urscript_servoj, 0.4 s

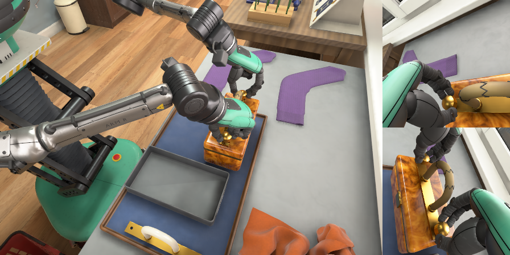R joints 69 19 -63 65 63 -56 -6, 637 -16 850, 0 0 -100, 71 71 0, 18, tips 15 31 124, 24 64 125, 6 63 125, -10 42 56, -22 42 51. L joints 59 20 -50 76 17 -80 59, 652 137 849, 1 -1 -100, -94 -35 0, 18, tips 14 -30 124, 23 -62 124, 6 -64 125, -10 -41 57, -22 -41 51. Torso joints 246. Camera 662 -340 1270, -20 60 -78, 96 29 -3
servoj([1.2061, 0.3268, -1.1011, 1.1430, 1.0976, -0.9858, -0.1116]) # right
rq_move(208) # right
set_thumb([0.015, 0.031, 0.124]) # right
set_index([0.024, 0.064, 0.125]) # right
set_middle([0.006, 0.063, 0.125]) # right
set_ring([-0.010, 0.042, 0.056]) # right
set_little([-0.022, 0.042, 0.051]) # right
servoj([1.0252, 0.3576, -0.8787, 1.3223, 0.3050, -1.4003, 1.0351]) # left
rq_move(207) # left
set_thumb([0.014, -0.030, 0.124]) # left
set_index([0.023, -0.062, 0.124]) # left
set_middle([0.006, -0.064, 0.125]) # left
set_ring([-0.010, -0.041, 0.057]) # left
set_little([-0.022, -0.041, 0.051]) # left
set_torso([0.246])

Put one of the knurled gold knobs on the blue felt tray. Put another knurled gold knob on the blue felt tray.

servoj([1.1927, 0.3335, -1.1551, 1.2725, 0.7445, -1.0617, 0.5286]) # right
rq_move(193) # right
set_thumb([0.016, 0.028, 0.124]) # right
set_index([0.024, 0.067, 0.125]) # right
set_middle([0.006, 0.067, 0.125]) # right
set_ring([-0.010, 0.041, 0.058]) # right
set_little([-0.021, 0.041, 0.051]) # right
servoj([1.0381, 0.4949, -0.8927, 1.3363, 0.6953, -1.1043, 0.3959]) # left
rq_move(191) # left
set_thumb([0.014, -0.026, 0.124]) # left
set_index([0.023, -0.065, 0.125]) # left
set_middle([0.006, -0.067, 0.125]) # left
set_little([-0.021, -0.040, 0.052]) # left
